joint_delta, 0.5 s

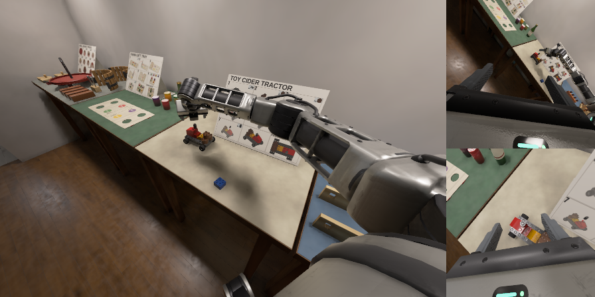R joints 79 23 -76 65 -139 70 59, 695 -180 139, 66 -16 -74, -23 -97 0, 83. L joints -15 66 71 112 -65 90 7, 334 411 372, 71 -55 -44, -39 -83 40, 110. Torso joints 331. Base. Head -26 40. Camera 116 -38 453, 68 -34 -65, -44 -90 0

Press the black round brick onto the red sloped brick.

R525560503677516610568505 L499497499502499500498500 T502 B500500500 E500500
